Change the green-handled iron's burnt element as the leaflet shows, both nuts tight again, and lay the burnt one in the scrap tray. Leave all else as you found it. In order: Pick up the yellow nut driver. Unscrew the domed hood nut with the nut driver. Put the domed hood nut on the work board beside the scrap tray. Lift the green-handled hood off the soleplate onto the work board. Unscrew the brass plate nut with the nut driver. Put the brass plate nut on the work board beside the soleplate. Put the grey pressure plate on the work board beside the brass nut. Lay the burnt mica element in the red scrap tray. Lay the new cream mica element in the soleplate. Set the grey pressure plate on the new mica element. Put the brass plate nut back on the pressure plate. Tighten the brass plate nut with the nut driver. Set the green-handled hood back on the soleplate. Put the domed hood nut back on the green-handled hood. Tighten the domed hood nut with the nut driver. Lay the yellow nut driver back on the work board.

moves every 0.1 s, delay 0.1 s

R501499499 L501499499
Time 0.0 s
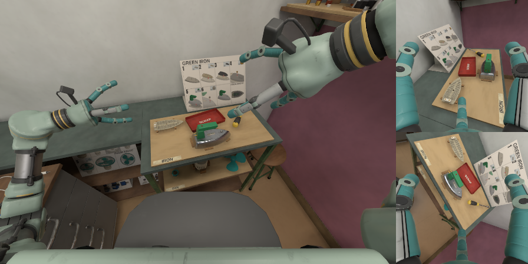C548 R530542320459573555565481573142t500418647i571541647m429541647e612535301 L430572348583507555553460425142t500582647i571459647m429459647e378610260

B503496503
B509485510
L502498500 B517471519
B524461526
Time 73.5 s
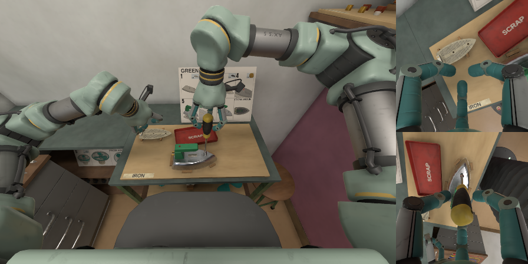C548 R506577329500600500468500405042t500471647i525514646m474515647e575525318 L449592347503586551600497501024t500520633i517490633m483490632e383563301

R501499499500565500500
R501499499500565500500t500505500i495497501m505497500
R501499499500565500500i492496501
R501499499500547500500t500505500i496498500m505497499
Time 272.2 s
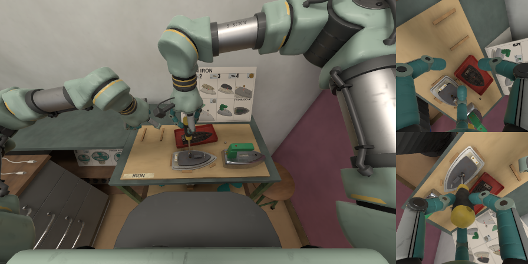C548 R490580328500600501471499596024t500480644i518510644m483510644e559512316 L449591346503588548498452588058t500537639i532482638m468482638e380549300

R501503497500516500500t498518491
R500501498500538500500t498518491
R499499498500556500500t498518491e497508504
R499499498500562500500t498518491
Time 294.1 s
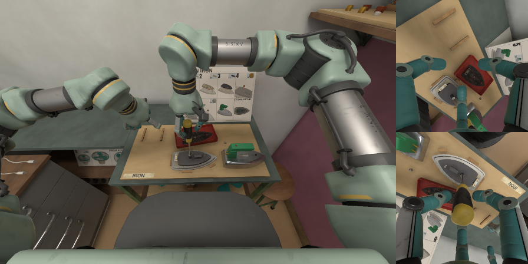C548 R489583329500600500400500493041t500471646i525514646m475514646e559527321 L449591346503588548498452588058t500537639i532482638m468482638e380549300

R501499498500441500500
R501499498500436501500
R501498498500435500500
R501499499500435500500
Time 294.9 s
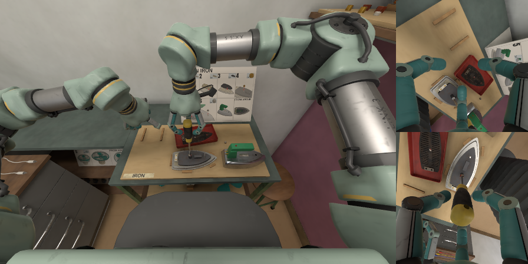C548 R489583329501600500506500400042t500471646i525514646m475514646e559520319 L449591346503588548498452588058t500537639i532482638m468482638e380549300

R501498499500435501500
R502499498500435500500
R502499498500435500500
R501499499500435500500
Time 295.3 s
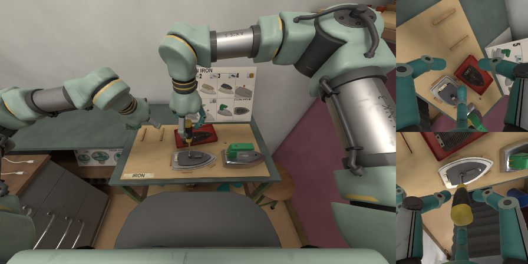C548 R489583329500600500578500438042t500471646i525514646m475514646e559518318 L449591346503588548498452588058t500537639i532482638m468482638e380549300

R501499499500435501500
R501499499500435501500
R501499499500435500500
R501499499500435500500
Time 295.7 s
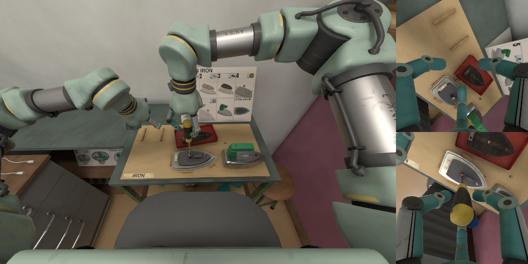C548 R489583329500600500599500516042t500471646i525514646m475514646e559516318 L449591346503588548498452588058t500537639i532482638m468482638e380549300

R501498499500435500500
R501498499500435501500
R501498498500435501500
R502499498500435500500t500504500i497499500m503498500
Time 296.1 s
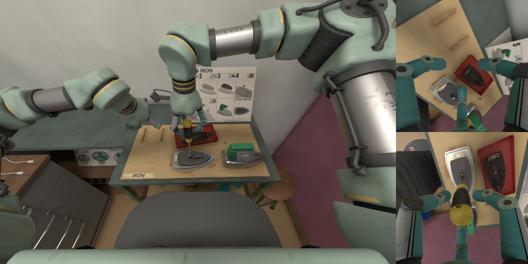C548 R489583329500600500555500584042t500471646i525514646m475514646e558514317 L449591346503588548498452588058t500537639i532482638m468482638e380549300

R502499499500435500500t500511500i490495500m510494500
R501499499500439500500t500511500
R501500499500458500500t500502499i497498499m504498499
Rt500513493i483490489m518490489
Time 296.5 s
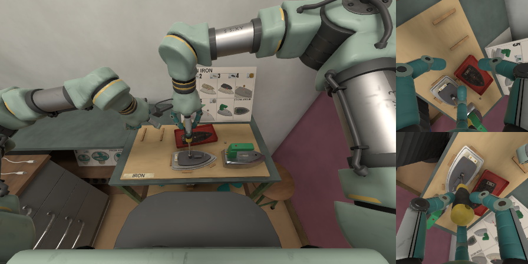C548 R489583329500600500479500598028t500479647i519512647m480511647e558513316 L449591346503588548498452588058t500537639i532482638m468482638e380549300

R501501499t500525485i469482477m531482476
R501501499t500530481i464479470m537480469
Rt500529482i465480472m536481471
Rt500528483
hold
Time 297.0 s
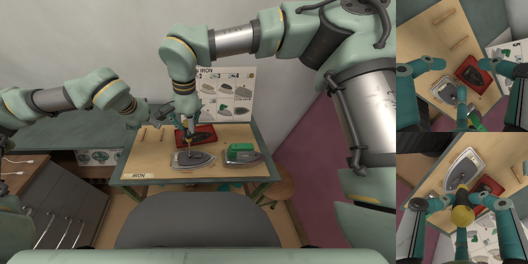C548 R489583329500600500470500595024t500481644i518510645m482510645e558513316 L449591346503588548498452588058t500537639i532482638m468482638e380549300

R501500499
hold
R501500499500503500500
R501500498500523500500
R501500498500545500500
R501500499500560500500
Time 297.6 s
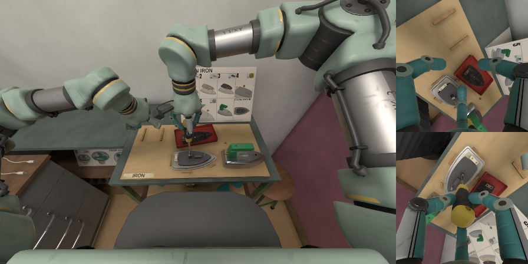C548 R489583329500600500486500599024t500481644i518510645m482510645e558514317 L449591346503588548498452588058t500537639i532482638m468482638e380549300

R502500499500564500500
R502500499500565500500
R502500499500565500500e501509504
R501500499500565500500i464481472
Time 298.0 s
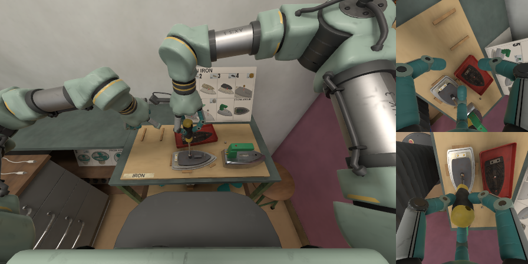C548 R489583329500600500562500579024t500481644i518510645m482510645e558514317 L449591346503588548498452588058t500537639i532482638m468482638e380549300

R501500499501565500500
R501500499501565500500
R501500498500565500500
R501500498500565500500
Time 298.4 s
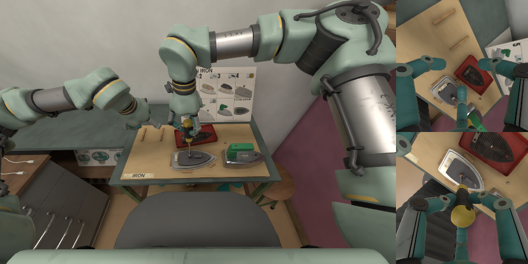C548 R489583329500600500600500508024t500481644i518510645m482510645e559517318 L449591346503588548498452588058t500537639i532482638m468482638e380549300

R501500499500565500500
R501500499500565500500
R501500499500566500500
R501500499500566500500
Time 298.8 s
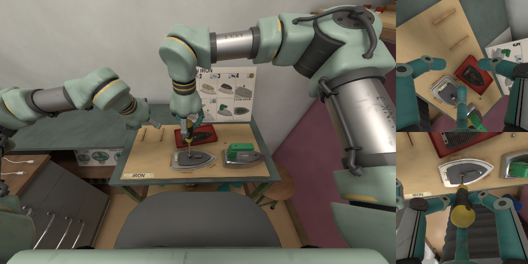C548 R489583329500600500573500432024t500481644i518510645m482510645e559518319 L449591346503588548498452588058t500537639i532482638m468482638e380549300

R501500498500563500500
R501500498500549500500
R501500498500535500500
R501500499500525500500t500527484i464482472
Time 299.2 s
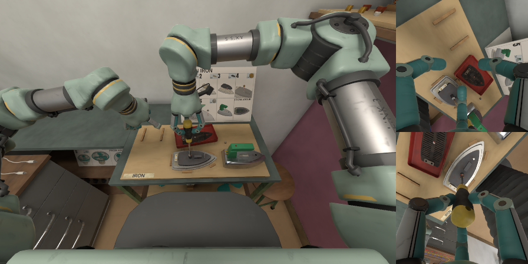C548 R489583329500600500510500400024t500481644i518510645m482510645e559520319 L449591346503588548498452588058t500537639i532482638m468482638e380549300

R501500499500522500500
R501500499500521500500
R501500499500521500500
R501500498500522500500
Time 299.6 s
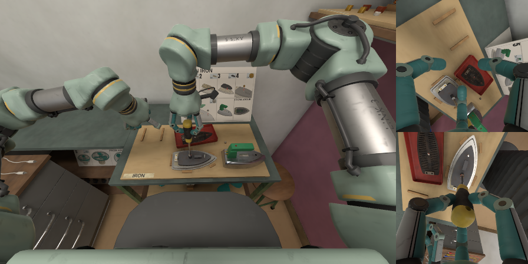C548 R489583329500600500481500402024t500481644i518510645m482510645e559521320 L449591346503588548498452588058t500537639i532482638m468482638e380549300

R501500498500522500500e499508503
R501500498500522500500
R501500499500521500500
R501500499500521500500
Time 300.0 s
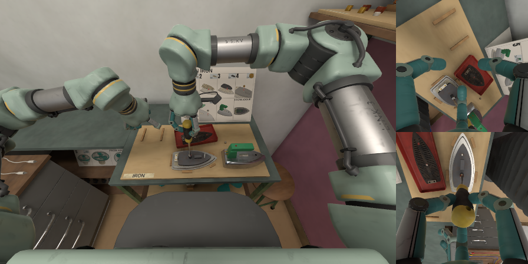C548 R489584329500600500454500411024t500481644i518510645m482510645e559523320 L449591346503588548498452588058t500537639i532482638m468482638e380549300

R501500499500521500500
R501500499500522500500
R501500499500522500500
R501500499500522500500
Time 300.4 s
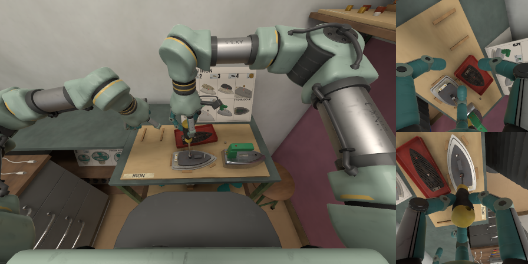C548 R489584329500600500432500427024t500481644i518510645m483510645e559524321 L449591346503588548498452588058t500537639i532482638m468482638e380549300

R501500498500521500500i463483472
R501500498500521500500
R501500499500524500500
R501500499500537500500
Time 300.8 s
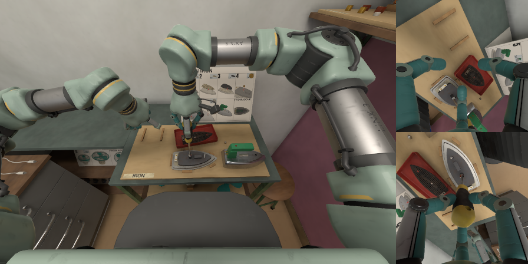C548 R489584329500600500415500448024t500481644i519510645m483510645e559525321 L449591346503588548498452588058t500537639i532482638m468482638e380549300

R501500499500548500500
R501500499500539500500
hold
Ri461485472
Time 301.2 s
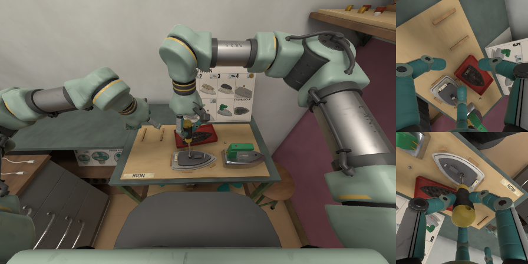C548 R489584329500600500400500494024t500481644i520509645m484512645e559527322 L449591346503588548498452588058t500537639i532482638m468482638e380549300

R501499499500496500500
Ri460486471m532478472
hold
hold
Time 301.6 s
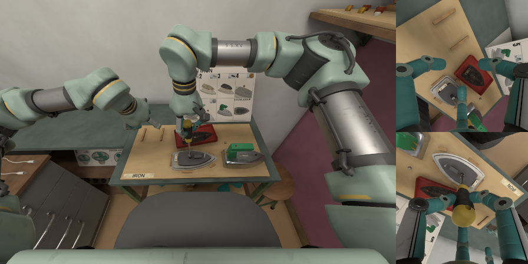C548 R489584329500600499400500491024t500481644i520509645m484511645e559527322 L449591346503588548498452588058t500537639i532482638m468482638e380549300

hold
Rt500514494i478491489m519487489
Rt500501500i499500500m501500500
Rt500499500i501501500m499501500
Rt500498500i501501500m498501500
Rt500497500i502501500m497501500
Rt500496500i502502500m497501500
R501499498
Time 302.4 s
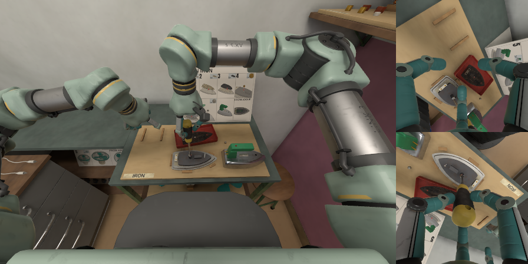C548 R489584329500600500400500491030t500478645i523510646m481513645e559527322 L449591346503588548498452588058t500537639i532482638m468482638e380549300

Rm498501500
Rt500498500i501502500m497501500
Rt500497501i501502501m496501501
R501498499t500497501i501502501
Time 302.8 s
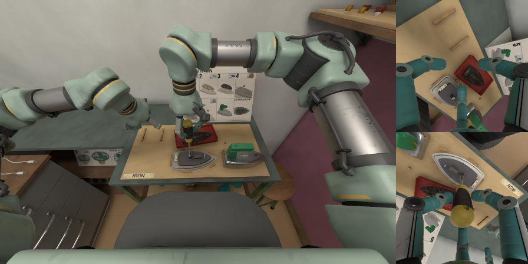C548 R489584329500600500400500491036t500474645i524512646m478514645e559527322 L449591346503588548498452588058t500537639i532482638m468482638e380549300

R501497498501500500500t500497501m497500501
R501496498501488500500i501501500
R502497498501466500500
R502498498500446500500
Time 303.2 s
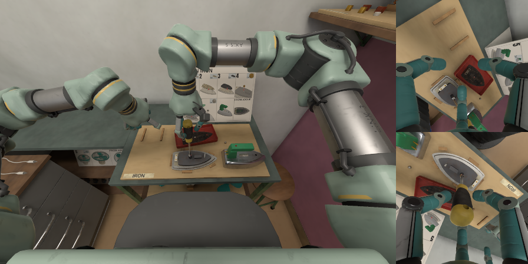C548 R489583329500600500401500488042t500471646i525514647m475514646e559527321 L449591346503588548498452588058t500537639i532482638m468482638e380549300

R501499499500437500500
R501499499500435500500
R501499499500434500500
R501499498500434500500
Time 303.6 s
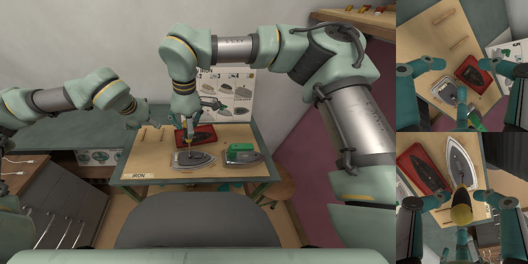C548 R489583329500600500435500424043t500471646i526515646m475514647e559523320 L449591346503588548498452588058t500537639i532482638m468482638e380549300

R501498499500434500500
R501498499500435500500t500507500i493496500m507496500
R501499499500435500500t500511500i490494500m510494500
R501499498501447500500t500511500i490494500m510494500
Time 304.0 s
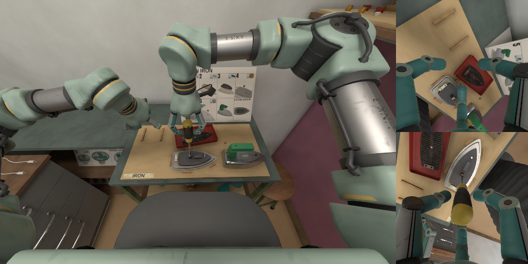C548 R489583329500600500513500401040t500472646i525514646m476514647e559520319 L449591346503588548498452588058t500537639i532482638m468482638e380549300

R501500498501469500500t500502499i495498498m505498498
R502501499t500513492i481489488m519490488
R502502499t500525485i469480476m533483475
R501502499t500530481i465478470m538481469
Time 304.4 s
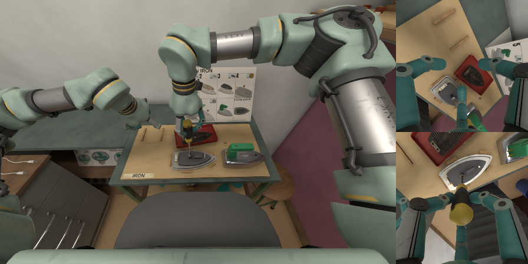C548 R489583329500600501557501418027t500478646i518512646m480509646e559518319 L449591346503588548498452588058t500537639i532482638m468482638e380549300

Rt500529482i466478471m537482471
Ri466478472
Rt500528483i467477472
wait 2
R501500499499508500500
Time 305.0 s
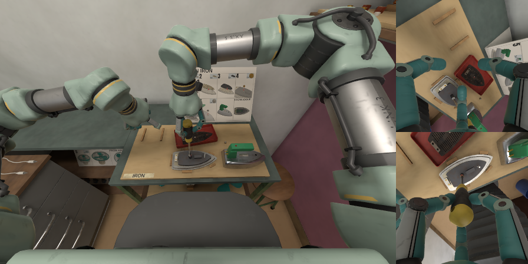C548 R489584329500600501557501418025t500480645i517512645m482509645e559519319 L449591346503588548498452588058t500537639i532482638m468482638e380549300

R501500499500515500500
R501500499500521500500
R501500498500522500500
R501500498500522501500
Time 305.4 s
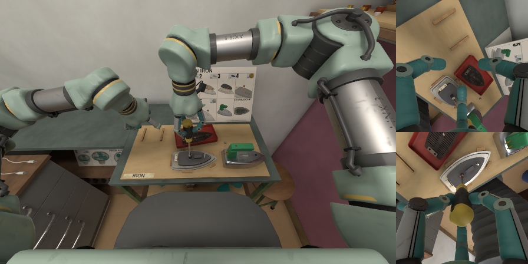C548 R489584329500600501541500409025t500480645i518511645m483510645e559519319 L449591346503588548498452588058t500537639i532482638m468482638e380549300

R501500499500522501500
R502500499500523500500
R502500499500523500500m532479473
R501500499500523500500i461482471m529478474
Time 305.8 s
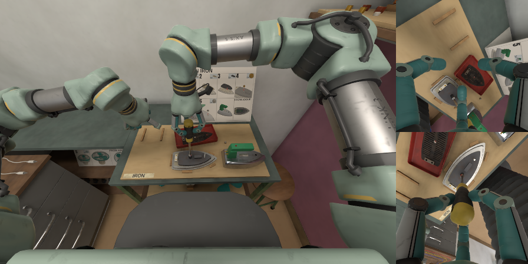C548 R489584329500600500514500401025t500480645i523507645m487513644e559520319 L449591346503588548498452588058t500537639i532482638m468482638e380549300

R501500499500522500500i459484471m527476475
R501500499500523500500i458486471m525475476
R502499499500523501500i457487471m523473477
R502499499500524501500i456489471m522472477
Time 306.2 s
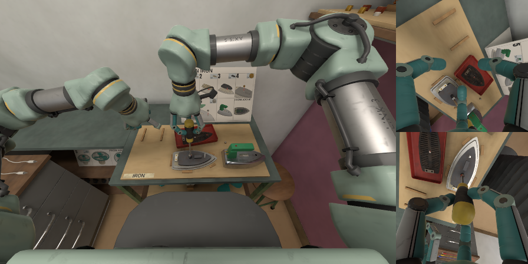C548 R489584329500600501487501401026t500480644i525504645m491515644e559521319 L449591346503588548498452588058t500537639i532482638m468482638e380549300

R502499499500523501500i455490471m521470477
R501499498500523500500
R501499498499523500500t501527483i454491470m520468476
R501499498499523501500
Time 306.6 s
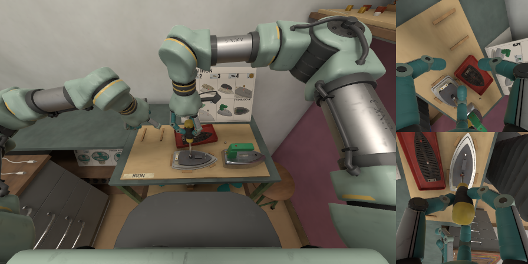C548 R489584329500600501460501408026t500480644i525504645m491515644e559522320 L449591346503588548498452588058t500537639i532482638m468482638e380549300

R501499499500523501500t501527484i454492470m520467476
R501499499500523501500t501527483i454493469m520467475
R501499498500523500500t501528484i453493469m520466475
R501500498500523500500t502528483i453494469m519465474
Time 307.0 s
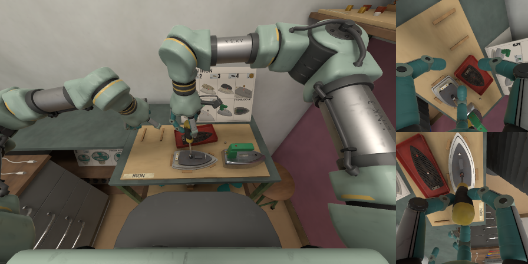C548 R489584329500600500436500423025t500480644i524505645m490515644e559523320 L449591346503588548498452588058t500537639i532482638m468482638e380549300

R501500498500522500500t502527483e500509503
R501499498500518501500t502527484i453495469m519464474
R501499498500513501500t502527483i452495468m519463473
R501499499500510501500t502528483m519463473
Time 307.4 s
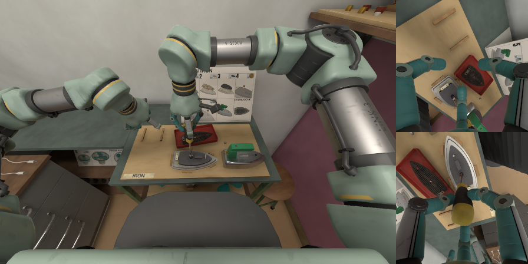C548 R489584328500600500420500440025t500480644i523505645m489514644e559525321 L449591345503588548498452588058t500537639i532482638m468482638e380549300

R501499499500509500500t502528484i453496469m519462473
R501499499500509500500t502528483
R501500498500509500500t502528483i454495469m521462472
R501500498500509500500t502528483i455495469m523463471
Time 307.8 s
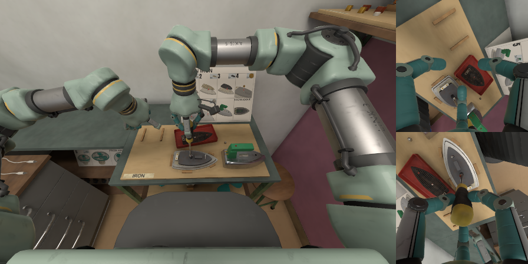C548 R489584329500600500414500448025t500480645i520507645m485513645e559525321 L449591345503588548498452588058t500537639i532482638m468482638e380549300

R501500499500509500500t502528483
R501500499500509500500t502528483m522462471
R501500499500509501500t502528483i455496469
R501500498500509500500t502528483
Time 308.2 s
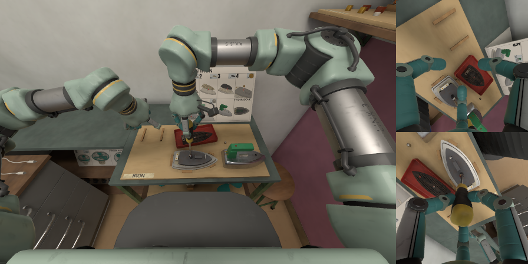C548 R489584329500600500410500456025t500480644i520507645m485513645e559526321 L448591346503588548498452588058t500537639i532482638m468482638e380549300

R501500499500509500500t503528483
R501499499500499500500t503528483i454497469
Rt503528483m524462470
Rt503528483
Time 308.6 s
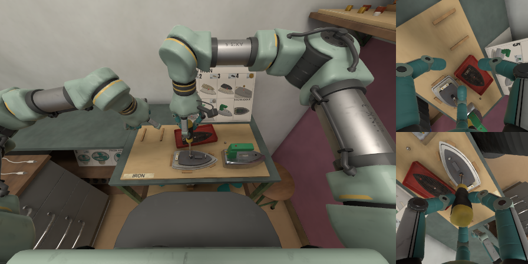C548 R489584329500600500409500458025t500480644i519509645m483512645e559526321 L449591346503588548498452588058t500537639i532482638m468482638e380549300

Rt503529483i459493471
Rt503529483i462490473
Rt502530482i493487494
R503499498t500518490i504482503m529499483
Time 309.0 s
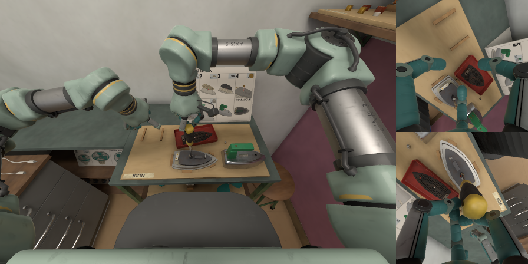C548 R490584329500600500410500457011t500498635i481508623m490484633e559526321 L449591346503588548498452588058t500537639i532482638m468482638e380549300

Rt500499505i511489510m518512499
R504498498t500495508i513491510m513514502
Rt500493507i513493510m511512500
Rt500487508i519497512m504515502
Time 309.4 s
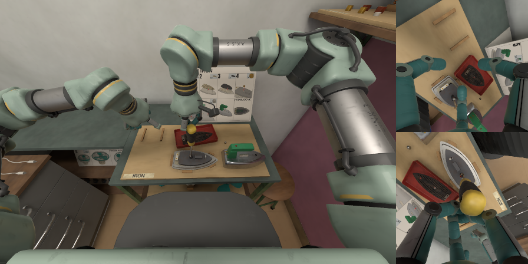C548 R490584329500600500409500458011t500505635i483507630m493485638e560526321 L449591345503588548498452588058t500537639i532482638m468482638e380549300

Rt500473510i531505514m491522506
Rt500471509i538510514m483526507
Rt500476507i532511511m485520505
Rt500483503i518505504m490512503
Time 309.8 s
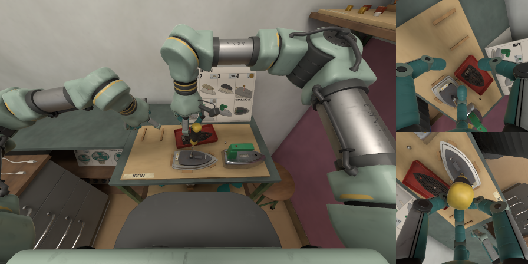C548 R490584329500600500409500458020t500482643i513512644m482506645e560526321 L449591345503588548498452588058t500537639i532482638m468482638e380549300

Rt500488501m496506501
Rt500474502i495494497m508498497
Rt500482502i477486488m524487488
Rt500501501i502501501m498501501
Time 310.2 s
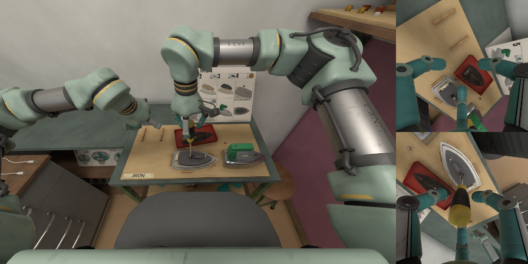C548 R490584329500600500409500458044t500458647i521512645m479512645e560526321 L449591346503588548498452588058t500537639i532482638m468482638e380549300

Rt500516499
hold
Rt500508499
hold
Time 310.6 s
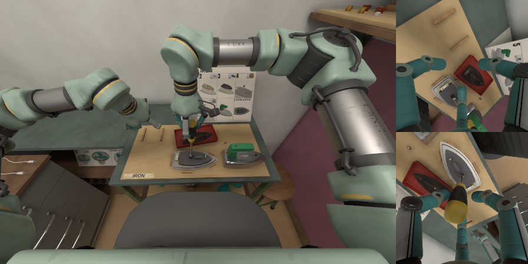C548 R490584329500600500409500458041t500469647i524514646m476514647e560526321 L449591346503588548498452588058t500537639i532482638m468482638e380549300

Rm499501500
R501498499
R501497500t500505500i496497500m505497500
hold
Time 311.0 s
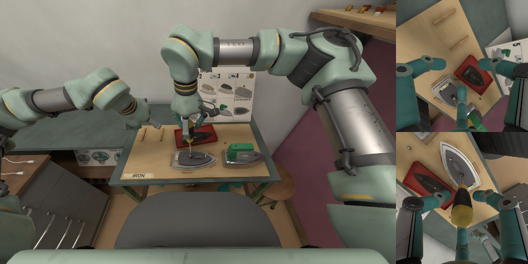C548 R490584329500600500409500458042t500471647i525515647m475515647e560526321 L449591346503588548498452588058t500537639i532482638m468482638e380549300

Rt500505500i495497500m505497500
R501498499t500505500i495497500m505497500
Ri498499499m502499499
Rt500509496i487493494m513493493
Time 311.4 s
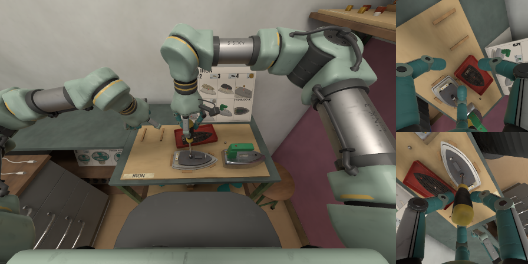C548 R490583329500600500409500458030t500477647i521511647m479511648e560525321 L449591346503588548498452588058t500537639i532482638m468482638e380549300

Rt500516492i478488487m523487486
Rt500516491i476488486m524487486
Rt500519489i472485482m528485482
Rt500522487i468483478m532483478
Rt500524486i466482475m534482475
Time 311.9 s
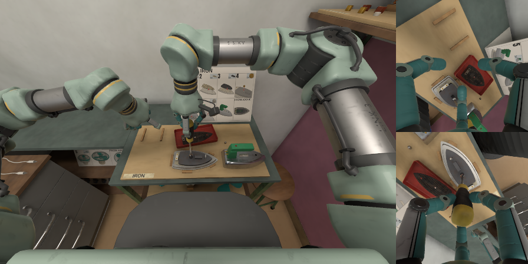C548 R490583329500600500409500458025t500481645i520510646m481510646e560525321 L449591346503588548498452588058t500537639i532482638m468482638e380549300

Ri465482474m534482474
Rt500524486
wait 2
R501497498
R501495498
R501494498
R501493499
